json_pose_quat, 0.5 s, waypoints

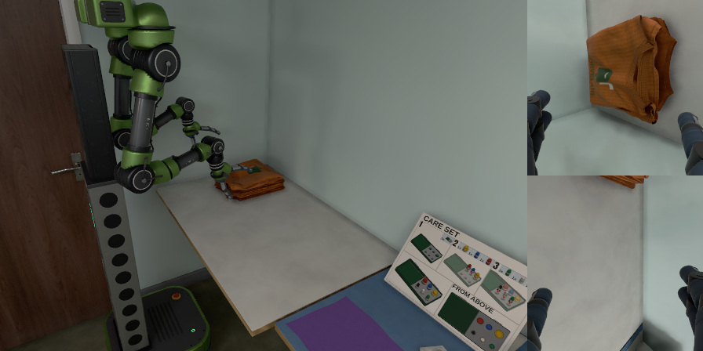R 414 -146 243, 76 4 -65, 65 4 76, 126, tips 0 -75 145, 12 74 147, -12 73 146. L 436 255 303, 70 -10 -71, -70 11 -71, 126, tips 0 75 146, 12 -74 146, -12 -74 147. Base. Camera -211 -1359 919, 48 77 -42, 86 -52 3
{"right": {"position": [0.414, -0.146, 0.243], "rotation": [0.290, 0.624, 0.659, 0.305], "gripper": 0.126, "thumb": [0.000, -0.075, 0.145], "index": [0.012, 0.074, 0.147], "middle": [-0.012, 0.073, 0.146]}, "left": {"position": [0.436, 0.255, 0.303], "rotation": [0.250, -0.604, 0.700, -0.288], "gripper": 0.126, "thumb": [0.000, 0.075, 0.146], "index": [0.012, -0.074, 0.146], "middle": [-0.012, -0.074, 0.147]}, "base": [0.000, 0.000, 0.000]}

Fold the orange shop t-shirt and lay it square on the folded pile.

{"done": true}
